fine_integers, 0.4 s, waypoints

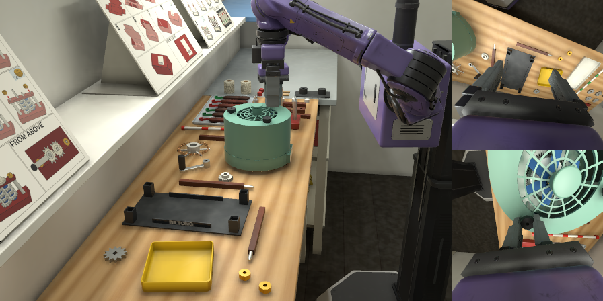R 430 -74 183, 0 0 -100, 99 14 0, 26. L 444 383 353, 0 0 -100, 0 100 0, 94. Base. Camera 470 1472 704, 7 -91 -41, -100 -6 -3
42975,-7415,18272,20540,23746,-50,2558,44366,38331,35282,-7,-31413,-12,9400,0,0,0

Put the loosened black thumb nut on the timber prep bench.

42762,-7228,18472,6483,30705,-37,0,44411,38422,35220,-6,-31417,6,9400,26,0,-2
